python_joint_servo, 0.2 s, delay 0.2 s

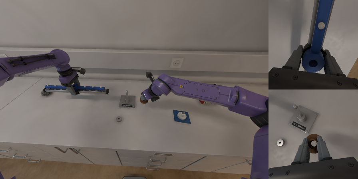R joints 107 43 81 113 62 73 20, 535 -57 145, 45 30 -85, 56 -83 0, 23. L joints 139 32 18 72 -12 -88 118, 582 380 157, -1 0 -100, -100 5 1, 54. Torso joints 750. Base. Camera 134 1 572, 74 1 -67, 1 -100 0
right.servo_j([1.868, 0.744, 1.414, 1.969, 1.077, 1.272, 0.352])
right.gripper.move(0.023)
left.servo_j([2.430, 0.561, 0.315, 1.264, -0.206, -1.538, 2.064])
left.gripper.move(0.054)
torso.move(0.750)
base.move(0.000, 0.000, 0.000)

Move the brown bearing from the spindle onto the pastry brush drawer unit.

right.servo_j([1.763, 1.175, 1.334, 2.220, 1.247, 1.075, -0.190])
right.gripper.move(0.000)
left.servo_j([2.433, 0.561, 0.314, 1.265, -0.205, -1.539, 2.065])
left.gripper.move(0.043)
